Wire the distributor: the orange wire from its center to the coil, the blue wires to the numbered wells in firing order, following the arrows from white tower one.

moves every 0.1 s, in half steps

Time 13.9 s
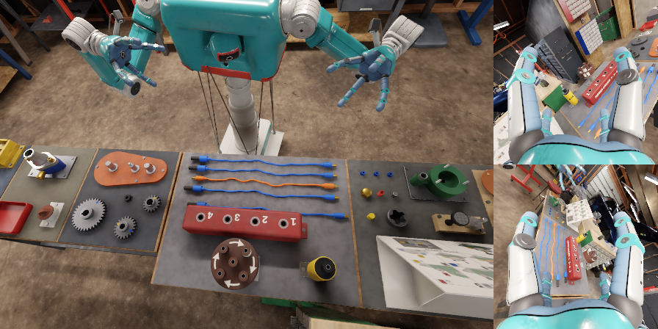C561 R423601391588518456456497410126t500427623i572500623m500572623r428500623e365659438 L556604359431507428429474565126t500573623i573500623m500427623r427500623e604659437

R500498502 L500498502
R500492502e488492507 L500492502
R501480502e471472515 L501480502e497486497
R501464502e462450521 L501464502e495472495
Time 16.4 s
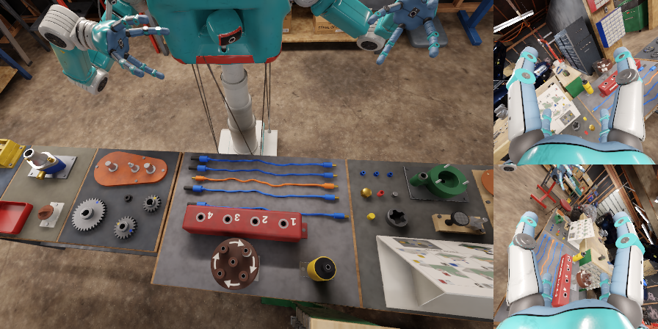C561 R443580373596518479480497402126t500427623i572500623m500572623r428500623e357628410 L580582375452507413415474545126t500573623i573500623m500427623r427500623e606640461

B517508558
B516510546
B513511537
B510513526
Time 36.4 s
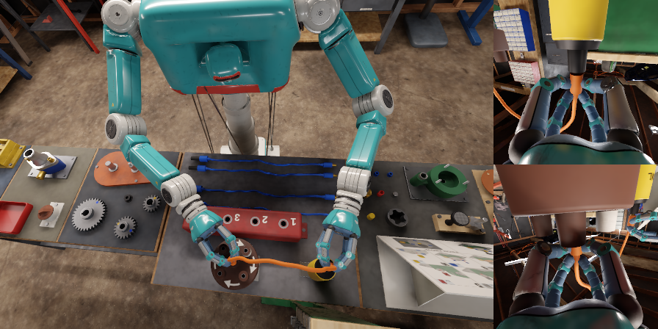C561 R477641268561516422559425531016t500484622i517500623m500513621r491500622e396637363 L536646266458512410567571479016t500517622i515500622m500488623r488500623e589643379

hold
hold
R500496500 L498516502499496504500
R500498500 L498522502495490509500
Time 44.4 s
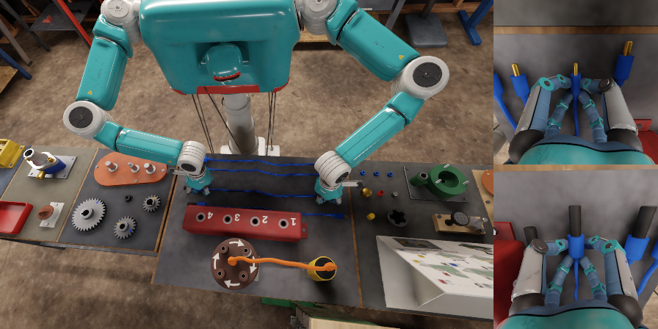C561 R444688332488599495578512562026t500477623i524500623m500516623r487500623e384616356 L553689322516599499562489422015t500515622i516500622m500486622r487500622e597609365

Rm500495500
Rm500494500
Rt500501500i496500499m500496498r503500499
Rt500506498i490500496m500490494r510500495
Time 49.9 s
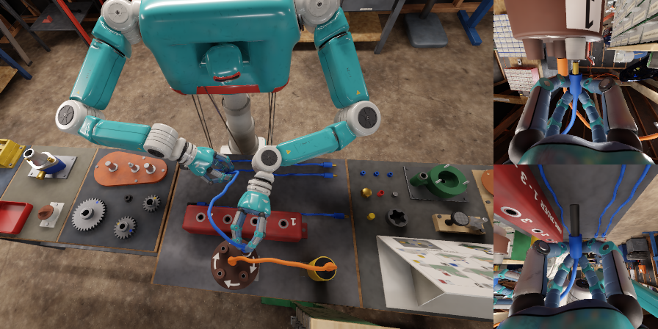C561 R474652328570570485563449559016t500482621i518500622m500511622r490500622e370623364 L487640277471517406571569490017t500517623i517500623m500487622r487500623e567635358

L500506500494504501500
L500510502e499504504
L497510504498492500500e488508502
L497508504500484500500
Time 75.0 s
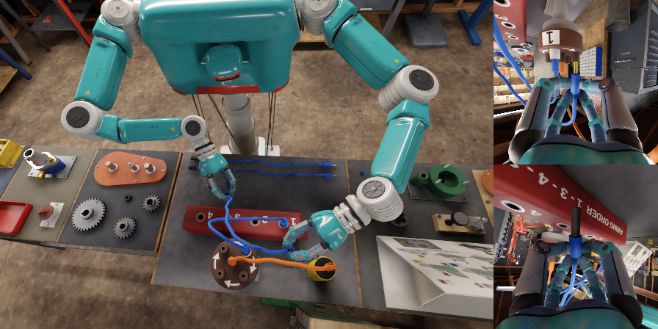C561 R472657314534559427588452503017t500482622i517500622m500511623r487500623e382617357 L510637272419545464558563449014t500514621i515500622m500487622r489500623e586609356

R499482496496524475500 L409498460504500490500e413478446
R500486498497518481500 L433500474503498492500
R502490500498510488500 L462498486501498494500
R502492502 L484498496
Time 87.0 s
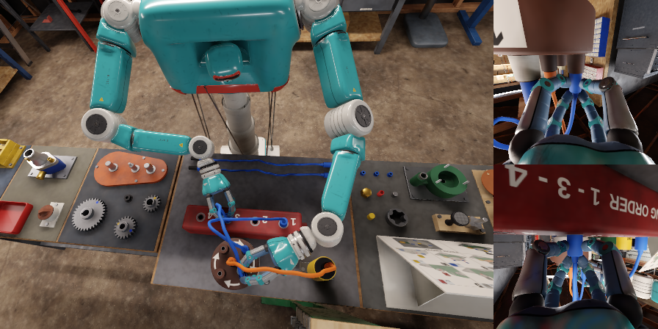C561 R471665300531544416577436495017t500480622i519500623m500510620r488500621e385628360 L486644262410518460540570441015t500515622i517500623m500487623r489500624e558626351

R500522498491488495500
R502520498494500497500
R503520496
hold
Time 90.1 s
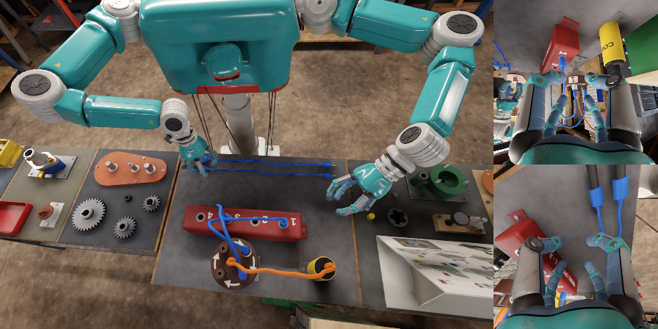C561 R451663342510598483593497537047t500470623i530500623m500530623r470500623e377589354 L547643304440575471577543452041t500527623i527500623m500473623r473500623e612593382

R479524547531464537500 L514534581512524447500
R484534538524470528500 L508536580512524447500
R488542528515480521500 L506538580513526445500
R493534517508490511500 L504540578513526445500
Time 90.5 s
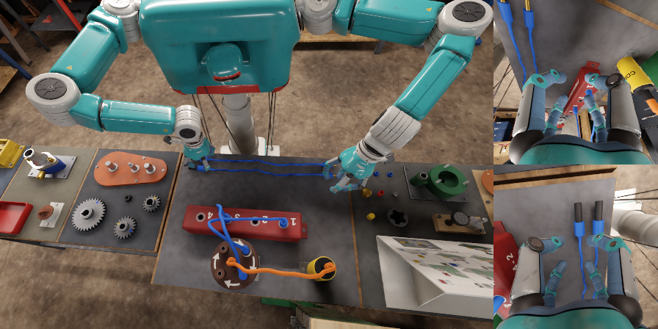C561 R447670351490599501582508557047t500470623i530500623m500530623r470500623e385591351 L551652321472595487579515440041t500527623i527500623m500473623r473500623e612589383

R497518506 L502544577512526447500
R500506502 L503552575512524449500e479514464
L503560571511522453500e478522462
L504564555507518465500
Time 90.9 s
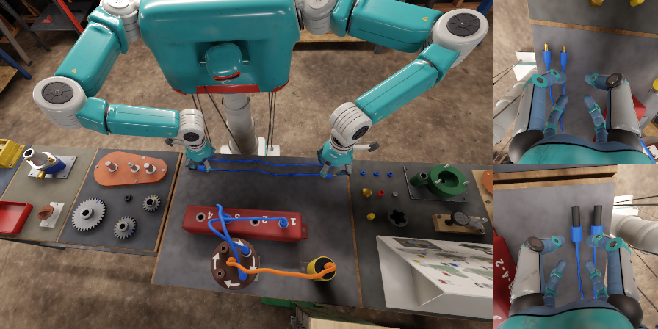C561 R447673352488599502581509558047t500470623i530500623m500530623r470500623e387593351 L553664338508600497568492427041t500527623i527500623m500473623r473500623e608591376

L502560537506512477500
L501540520502504488500
L501520508501502496500
L499506504
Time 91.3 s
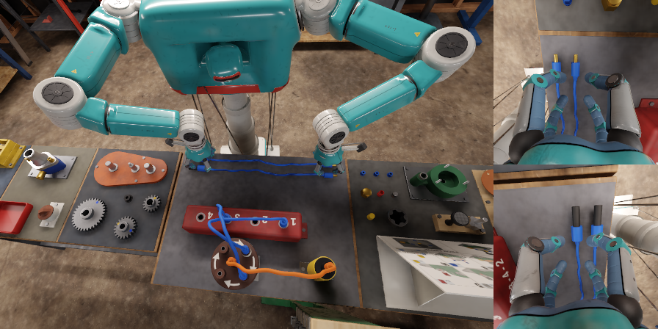C561 R447673352488599502581509558047t500470623i530500623m500530623r470500623e386593351 L553673342519598498563487423041t500527623i527500623m500473623r473500623e605597372

hold
L500498500
hold
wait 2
R499512504500494500500 L502512502
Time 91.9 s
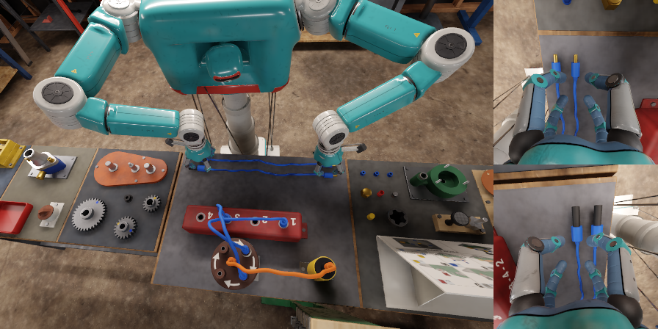C561 R447673352488599502581509558047t500470623i530500623m500530623r470500623e386593351 L553674342519598498563487423041t500527623i527500623m500473623r473500623e605597372

R499528506500492500500 L504528501
R499546506500492500500 L504546501500502498500
R499556506500492500500 L502558500
R499550506 L502550502498502500500
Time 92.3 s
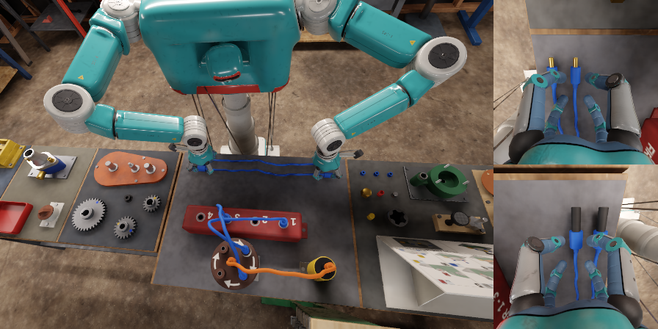C561 R447683352488599502577509563047t500470623i530500623m500530623r470500623e388599351 L554683342519598499562487423041t500527623i527500623m500473623r473500623e604603371

R500534502t500505500i495500500m500495500r505500500 L502536502t500495500i495500500m500505500r504500500
R500518502t500506500 L500518502r505500500
R500508502t500506500i495500500m500495500r505500500 L500508502t500495500i494500500m500506500
Rt500506500i494500500m500494500r505500500 Lt500495500i494500500m500506500r505500500
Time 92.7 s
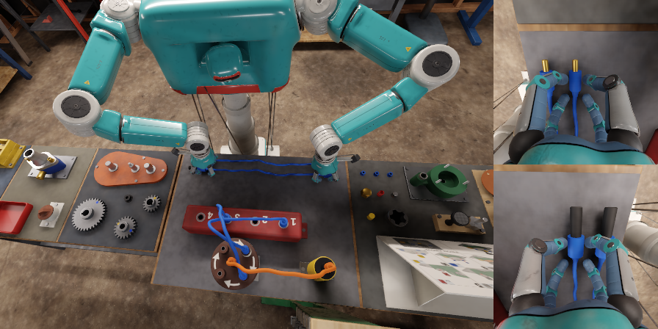C561 R447688352488599501577509563037t500475623i526500623m500526623r474500623e389603351 L554689342519598498561486422032t500522623i523500623m500477623r477500623e603606371

Rt500506500i495500500m500494500r505500500 L500500500t500495500i494500500m500505500r505500500
R500502502t500506500i494500500m500494500r506500500 L502502500t500495500i494500500m500506500r505500500
Rt500500499i500500499m500494500r506500500 Lt500499500i496500500m500506500r505500500
R497504504i500500499m500494500r506500500 L502504498i499500499m500506499r505500500
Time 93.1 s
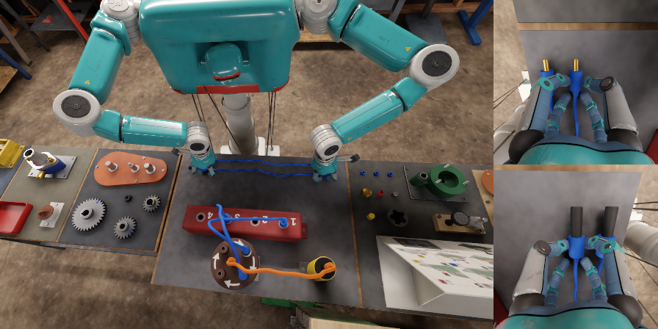C561 R447688352488599501577509563027t500479624i524500624m500520624r477500624e389603352 L554689343519598498561486422025t500519624i519500624m500481624r482500623e603606371

R497504504t500499499m500494499r506500499 Lm500506499r505500500
Rm500494500r507500500 Lm500506499r505500500
Rm500494500r507500499 Lm500505500r505500500
Rm500495500 Lm500505500r505500500
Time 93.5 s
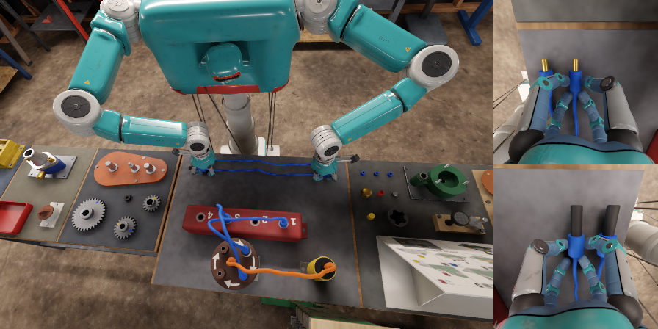C561 R447688352489599500577509563023t500477623i524500623m500514624r479500624e388603352 L554689342519598498561486422021t500519624i520500623m500485623r486500623e603606371

Rm500499499r508500499 Lt500495498i494500498m500504498r505500498
Lt500491496i487500495m500511494r511500494
R497500506r506500499 Lt500487494i482500491m500516490r517500490
R497498506r507500499 Lt500488494i482500491m500516491
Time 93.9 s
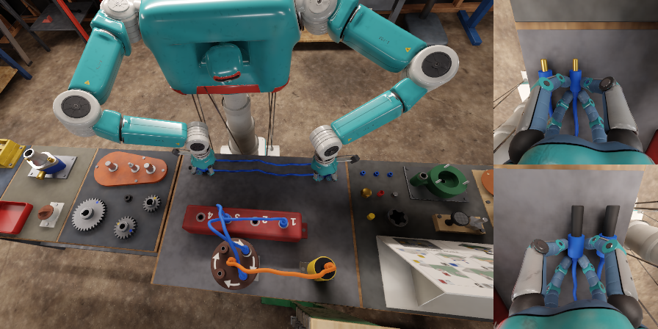C561 R447688352488599501577509563023t500477623i524500623m500513623r484500624e388603352 L554689342519598498561486422016t500516623i517500623m500487622r488500623e603607371

Rr506500500
R500496502r503500500 Lt500490495
Rt500505499i493500498m500493497r506500497
Rt500509496i487500495m500486493r512500492
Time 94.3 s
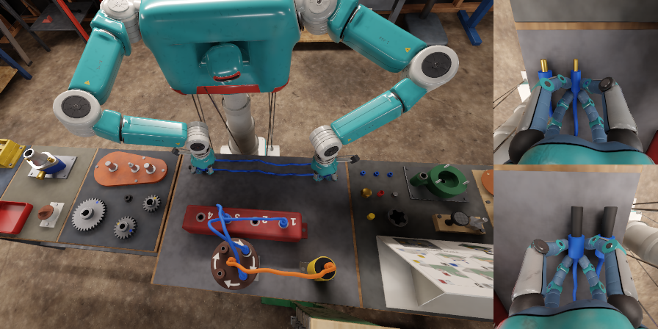C561 R447688352488599501577509563022t500478623i523500623m500514623r487500624e389603351 L554689342519598498561486422014t500515622i516500622m500488622r489500622e603607371

Rt500512494i482500492m500482490r517500489
Rt500511495i484500493r517500491
hold
R500494502r515500492 L500492502
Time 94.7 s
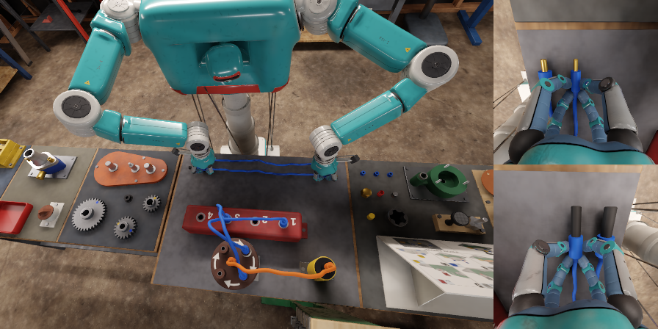C561 R447688352488599501577509563017t500481622i519500622m500511622r488500622e389603351 L554689342519598498561486422014t500515622i515500622m500488622r489500622e603607371

R500490500 L496484501
R502476498498502498500 L478460499499496508500
R505458497497506493500 L454430497498492516500t500494497i490500495m500510495r510500494
R505448493496512489500 L432414494496486526500i490500496r510500495
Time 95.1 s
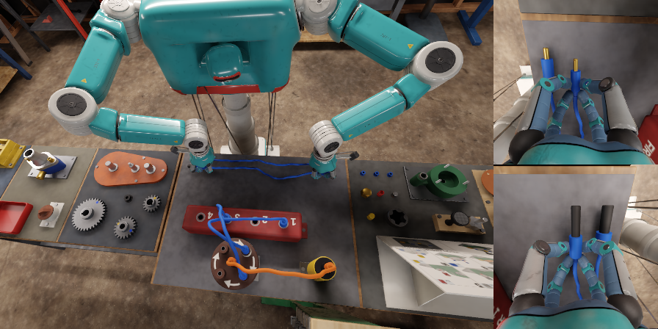C561 R447683352490599501579508561016t500482622i518500621m500511622r489500622e387600351 L549681342514599497564489424014t500515622i516500622m500488622r489500622e603603371

R500448488492516485500 L419414489497482534500
R496454487491518480500e454470511 L415420485496480540500
R492460487489520480500 L411426484494480542500
R490466488489520480500 L411430484493478543500
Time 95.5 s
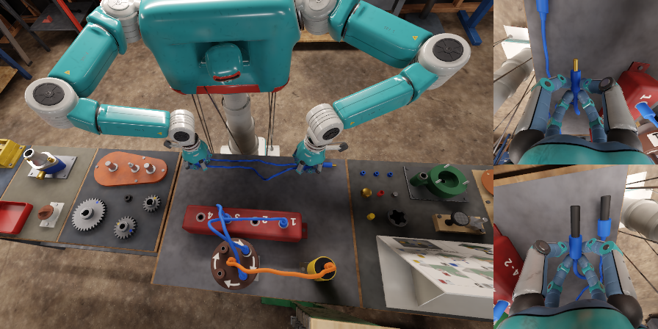C561 R447674349503600494586501550016t500482622i517500621m500511622r489500622e378594354 L530664338487599493575506435015t500515622i516500623m500487622r488500622e603599369

R488470488489520480500 L409434484493476545500e491496491
R488472488489520478500 L407438484493474543500
R488474488491522478500 L405440483494474542500
R486476486489522478500 L403444483492470537500
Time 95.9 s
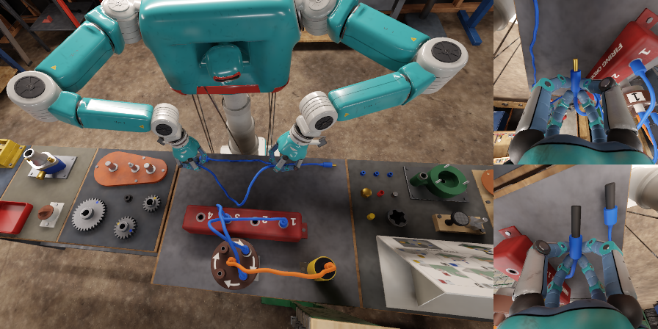C561 R444668346517598485593490536015t500482622i517500621m500511622r489500622e367593358 L509651334459589483581528449014t500515622i516500623m500487622r488500622e600600366

R484478485489520480500 L400450482491468533500
R484478485489520480500 L396454480489464529500
R482478483489520480500 L392460477490460525500
R483478481489520480500 L392470477491458519500
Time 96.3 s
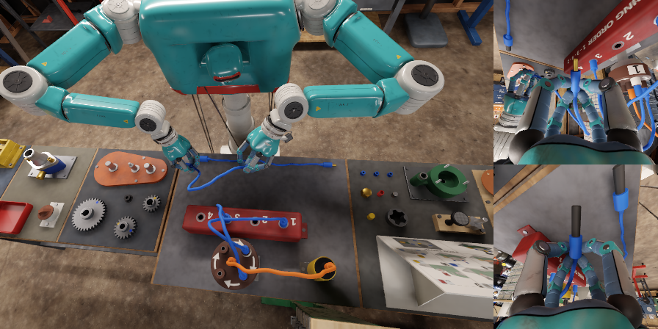C561 R441663342528592474595478523015t500482622i518500621m500510622r489500622e357594365 L486641329447577464584543469014t500515622i516500623m500487622r488500622e586607356

R481478479487520482500 L392478477492454513500
R480476475487520482500 L399482472490448511500
R478476472487520482500 L408482464489444508500t500493497i488500494m500512494r512500494
R476478470486520484500 L426486454489442508500t500491496i486500493m500513493r514500492
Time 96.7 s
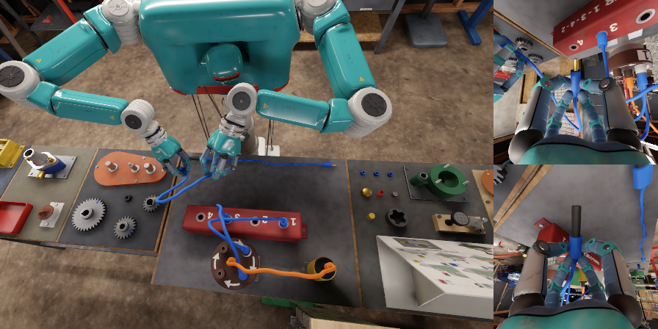C561 R437658336536585460593466511015t500482622i518500621m500510622r489500622e349595372 L465637321459569441587550498014t500515622i516500623m500487622r488500622e557612345

R475478468488520484500 L447488447487440508500i485500492m500515492r515500492
R475478466488520486500 L471490439483440505500t500490495r515500491
R475478464486518486500 L490490432481442503500i485500492
R474478460486518486500 L508494422483444503500t500492496i487500493m500512493r513500493
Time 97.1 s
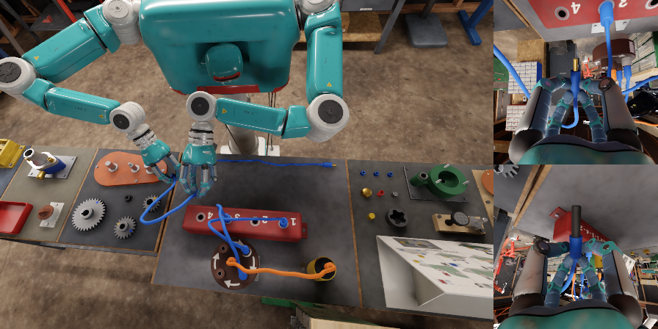C561 R431654328538576447590456502015t500482622i518500621m500510622r489500622e344597378 L458635307487560421578555529013t500515622i516500622m500488622r489500622e536613345

R472480457488518488500 L518496412486446502500t500491496i486500493m500514493r514500492
R472480457487516490500 L525500401490450502500t500492497i488500494m500512494r513500493
R472480457487514490500 L531504393494458501500t500491496i486500493m500514493r514500492
R476484462489514492500e493500509 L534506400498468502500t500490495i485500492m500515492r515500491
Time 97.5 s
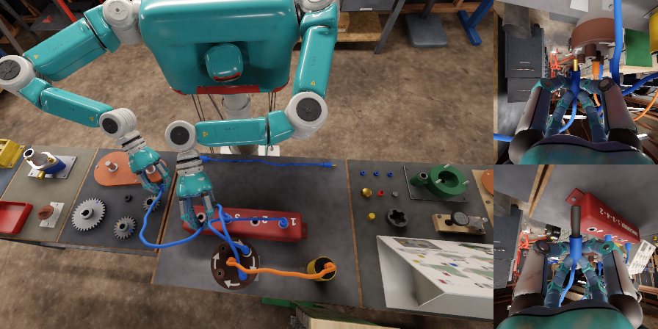C561 R425650318537567436585448495015t500482622i517500621m500511622r489500622e341598382 L463635285517553417562559551014t500515623i516500622m500488622r489500622e524611346

R481486469491512495500 L529506417502480502500r516500491
R487488480494508497500 L523504445502488502500
R493494491496504497500 L512500472502494500500
R498496498 L506498489
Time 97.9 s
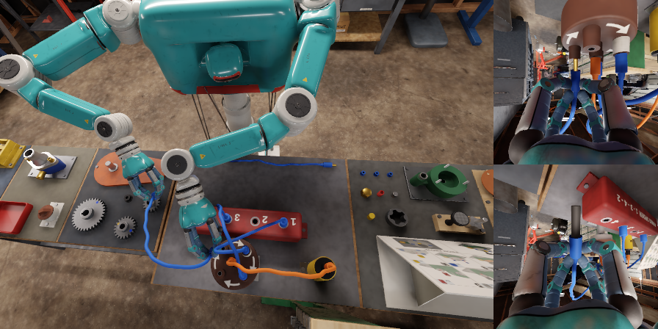C561 R422648312535563431583445492015t500482622i517500621m500511622r489500622e341598382 L468636272526554420555559558013t500515622i515500622m500488622r489500622e519608347

R500496502
hold
hold
hold
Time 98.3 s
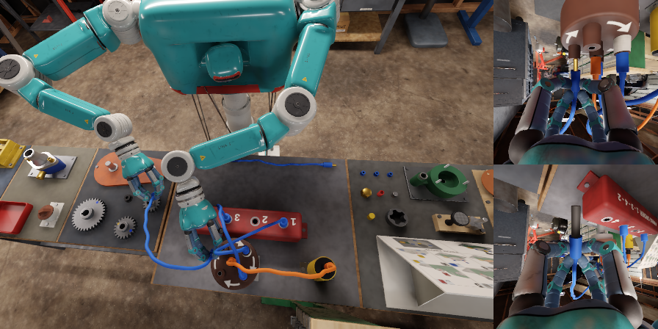C561 R421648312535563431583445492015t500482622i517500621m500511622r489500622e340598382 L468636272526554420556559559013t500515622i515500622m500488622r489500622e519608347

L503496494490500498500
L506496487479500495500
L508500477469500491500
L509502471463500490500
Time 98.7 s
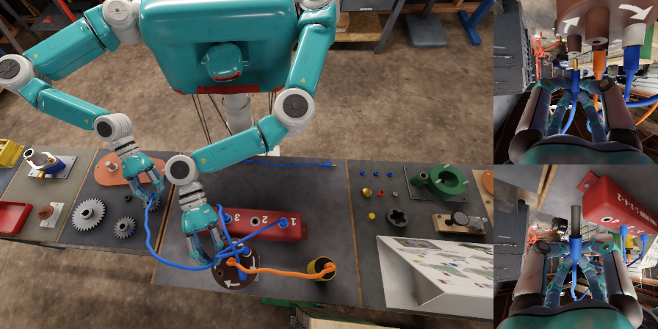C561 R421648312535563431583445492015t500482622i517500621m500511622r489500622e340598382 L470636267528538412559566548013t500515622i515500622m500488622r489500622e519610347

L508504473469500493500
L507504479479500495500t500492496i487500494m500512494r513500493
L506502489t500493497i490500496m500510495r511500495
L502500498
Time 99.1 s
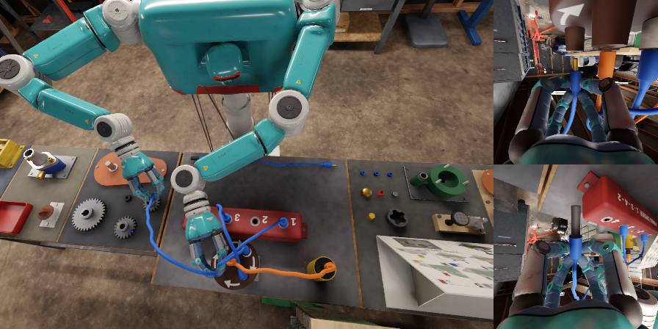C561 R421648312535563431583445492015t500482622i517500621m500511622r489500622e340598382 L471637263530526408561569539015t500516623i516500623m500487622r488500623e517612349

L500500500i489500495
L500500502i488500494r512500494
L500500502
hold
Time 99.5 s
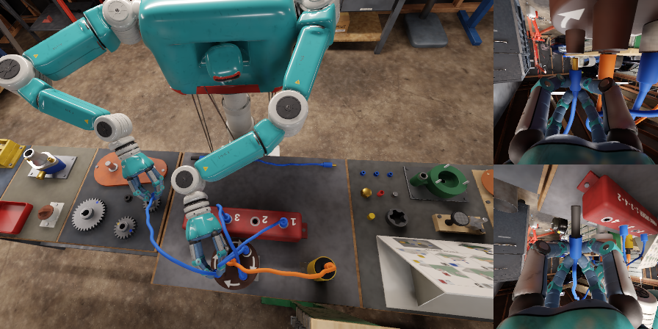C561 R421648312535563431583445492015t500482622i517500621m500511622r489500622e340598382 L471638263529526408561569539016t500517624i517500623m500487623r488500623e516613349

hold
hold
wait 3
L499500506500502500500
L499502508500504498500e511498496
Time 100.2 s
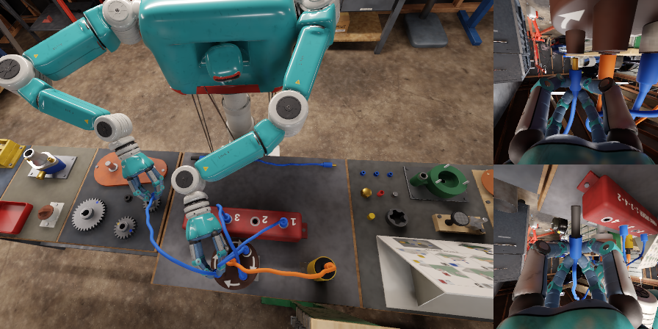C561 R421648312535563431583445492015t500482622i517500621m500511622r489500622e340598382 L471638263529526408561569539016t500517624i518500623m500487623r488500623e517613349

L499508506500504498500
L500510502
L498510500500492502500
L498512502502484502500t500489495i485500493m500513493r514500492
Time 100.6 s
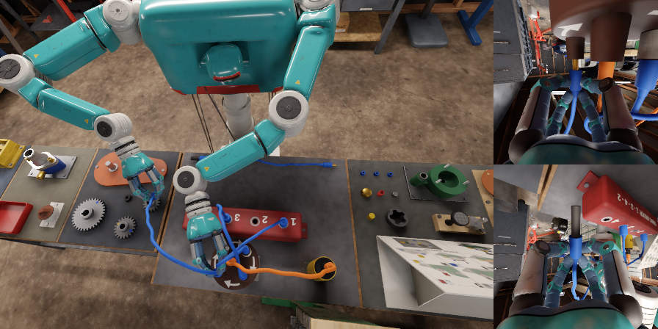C561 R422648312535563431583445492015t500482622i517500621m500511622r489500622e340598382 L470640264529525408561569539016t500517624i518500623m500487623r488500623e515613349

L499508504502486500500t500488494i484500492m500515492r516500491
R500498500 Lt500487493i482500491m500516491r517500490
L502504502
hold
